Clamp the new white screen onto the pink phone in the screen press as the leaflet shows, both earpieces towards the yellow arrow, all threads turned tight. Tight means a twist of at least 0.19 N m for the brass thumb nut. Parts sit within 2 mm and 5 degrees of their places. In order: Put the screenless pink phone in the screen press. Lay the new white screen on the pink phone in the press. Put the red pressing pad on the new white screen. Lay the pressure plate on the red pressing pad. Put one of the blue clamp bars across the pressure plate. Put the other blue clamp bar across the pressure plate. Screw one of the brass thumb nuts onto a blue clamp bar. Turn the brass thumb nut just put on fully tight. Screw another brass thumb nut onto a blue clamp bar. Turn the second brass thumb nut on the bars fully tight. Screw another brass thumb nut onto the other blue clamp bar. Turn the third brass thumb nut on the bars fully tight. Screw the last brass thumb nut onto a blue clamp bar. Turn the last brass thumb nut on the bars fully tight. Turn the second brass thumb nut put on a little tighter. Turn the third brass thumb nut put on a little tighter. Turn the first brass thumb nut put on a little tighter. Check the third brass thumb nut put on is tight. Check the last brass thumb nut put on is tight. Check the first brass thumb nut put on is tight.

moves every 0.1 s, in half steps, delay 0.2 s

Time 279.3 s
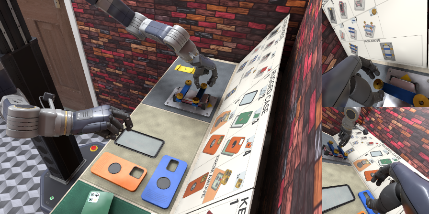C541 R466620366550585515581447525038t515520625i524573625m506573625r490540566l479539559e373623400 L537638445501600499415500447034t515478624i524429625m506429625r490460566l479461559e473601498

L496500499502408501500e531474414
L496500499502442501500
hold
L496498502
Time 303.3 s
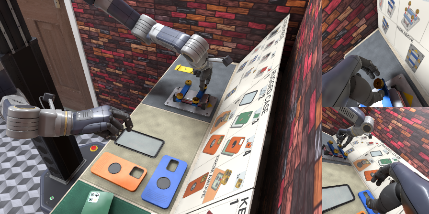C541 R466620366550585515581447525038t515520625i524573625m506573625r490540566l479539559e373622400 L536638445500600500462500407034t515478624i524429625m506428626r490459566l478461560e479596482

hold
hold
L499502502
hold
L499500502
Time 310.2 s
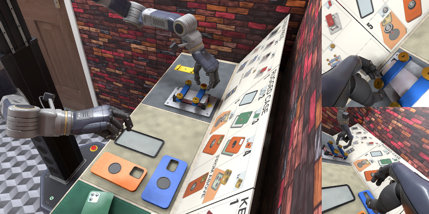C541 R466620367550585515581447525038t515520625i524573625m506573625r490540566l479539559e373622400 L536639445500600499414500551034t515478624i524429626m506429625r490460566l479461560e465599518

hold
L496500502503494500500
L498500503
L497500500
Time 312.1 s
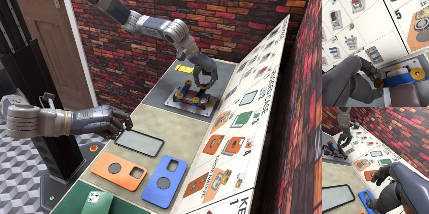C541 R466620366550585515581447525038t515520625i524573625m506573625r490540566l479539559e373622400 L536639445500600500401500514020t515472625i524436626m506437626r490460566l479461560e465603512

Lt502480494i498513497m500508497r500499498l500499498
Lt503471490i498516495m500511495r500500497l501500497
L497498500499514502500t503473490
L498500499499550502500i497515494m500512494r500500497l501499497e501480533
L497500498500580500500t502472489i497516494r500500497l501500497
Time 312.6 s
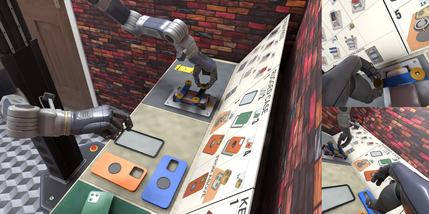C541 R466620366550585515581447525038t515520625i524573625m506573625r490540566l479539559e373622400 L536639445500600500402500518017t515470624i525438626m506438625r490460563l479461557e464603513

L496500499500592500500t501469487i497518493m499513494
L496500499500594500500t500467486i497521492m499515493r500500497l500500498
L495498497500590500500t500466485l500500498
L497498498500590500500t498466485i495521492r500499497
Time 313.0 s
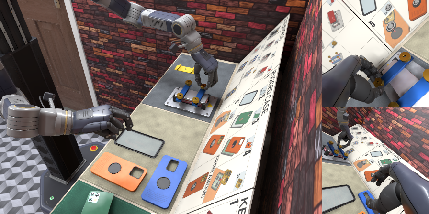C541 R466620367550585515581447525038t515520625i524573625m506573625r490540566l479539559e373622400 L536639445500600501432499573015t519469624i526437626m505439625r490460560l479461554e467594522

L497498498500592500500t496467485l500499498
L495498497497582500500
L495496497497548500500t493468485i495522491r499499499
L492496497
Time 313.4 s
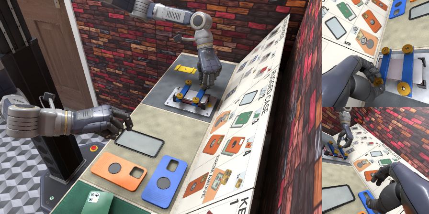C541 R466620367550585515581447525038t515520625i524573625m506573625r490540566l479539559e373622400 L537639445500600501483499598014t523467624i525437626m504440625r490459558l479460552e473589519

Lt489468485i495523491r499499499l500499499
hold
Lt497478492i497516495m501508496
Lt500495499i501505499m500502499l500501501
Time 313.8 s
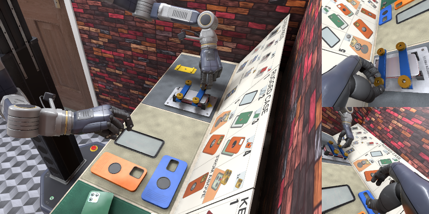C541 R466620367550585515581447525038t515520625i524573625m506573625r490540566l479539559e373622400 L537639445500600500495500600015t519468624i523435627m504441625r490458557l478459551e477588516

Lt502501500i502500500m500499500r500500501
Lt501502500i501498500m500497500
Lt501502500i500496500m500497500
Lt500503499i500494499m500495499r500501501
Lt497508499i500493499m501490500r500502503l500500503
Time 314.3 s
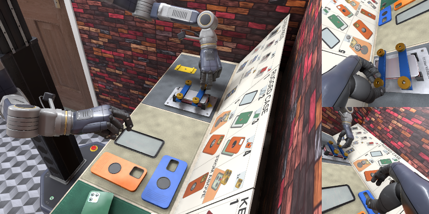C541 R466620367550585515581447525038t515520625i524573625m506573625r490540566l479539559e373622400 L536639445500600500496500600021t521472625i525434627m504438625r490458557l478460552e477588516

Lt495507500i499496499m501489500r501503504l501501503
Lt495504500m502494501r500500506
Lr500500504l501501505
L497498500501488498500i500501500m501501500r500499503
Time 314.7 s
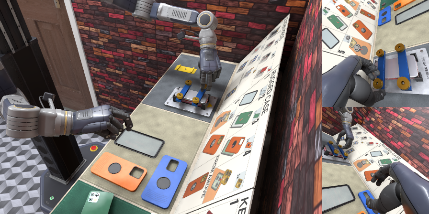C541 R466620367550585515581447525038t515520625i524573625m506573625r490540566l479539559e373622400 L536639445499600500496500600036t517478624i524428626m505427625r490461561l478461555e477588516

L497498500501454498500r500500502e476510527
L497500500500422500500r500500502e456532528
L497498500500408500500l500500501e449546513
L498496499498408499500
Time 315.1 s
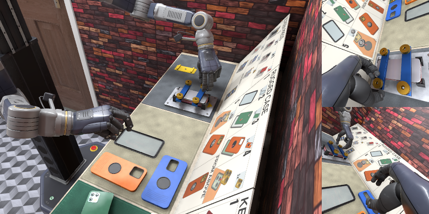C541 R466620366550585515581447525038t515520625i524573625m506573625r490540566l479539559e373623400 L536639445500600501473499596035t516478624i524428626m506428625r490460565l479461559e474589519

L500496497498410499500
L500498497500410500500
L498498499501434498500
L498498499501472498500
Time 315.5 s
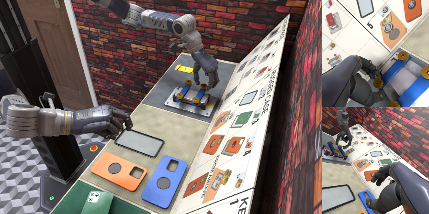C541 R466620367550585515581447525038t515520625i524573625m506573625r490540566l479539559e373622400 L536639445499600499418500557035t516478624i524429626m506428625r490460566l478461560e465598520

hold
hold
Lt499499500i500502500m501501500
Lt499496500i500506500m501504500
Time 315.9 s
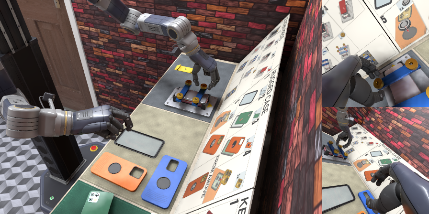C541 R466620366550585515581447525038t515520625i524573625m506573625r490540566l479539559e373622400 L536639445500600500408500539035t516478624i524429626m506428625r490460566l478461560e463602516

hold
Lt500496500i500506500m500505500
Lt500496500i500506500m500505500
Li500506500m500505500
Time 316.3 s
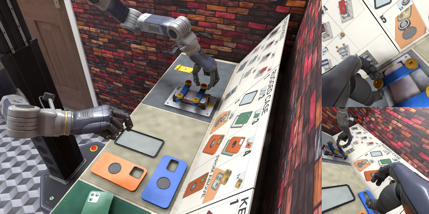C541 R466620366550585515581447525038t515520625i524573625m506573625r490540566l479539559e373622400 L536639445500600500408500539026t515474624i524434626m507432625r490460566l478461560e463602516

Lt500496500i500501499m500505500
Lt500501500m500505500
Lt501491498i499507498m499504499l501500499
Lt502480494i498513497m499508496r500500497l501500498
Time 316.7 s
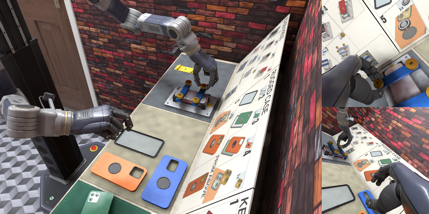C541 R466620366550585515581447525038t515520625i524573625m506573625r490540566l479539559e373622400 L536639445500600500408500539021t515472624i524436625m507436626r490460566l478461560e463602516

Lt503474491i497516496m499511494l501500497
L497500500500522500500t502477492i497514496m500510495r500500497
L497500500500554500500t502476492i497515495m500511496r500500497l501500497
L497500500500572500500t502474490i497517494m500511495r500500497
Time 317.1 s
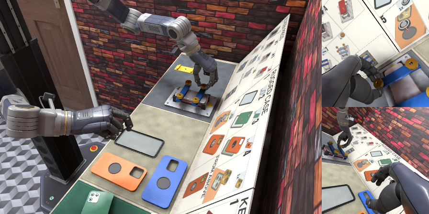C541 R466620366550585515581447525038t515520625i524573625m506573625r490540566l479539559e373622400 L536639445500600500411500545017t516470624i524438626m506438625r490460563l479461557e463601517

L496500499500578500500t500470488i497520492m499513494l501499498
L496500499500578500500t497467486i497521492m499514494r500500497l500500498
L497498500500576500500m500515493l500500498
L497498500500556500500t494468486r500499497l500500498e531476490
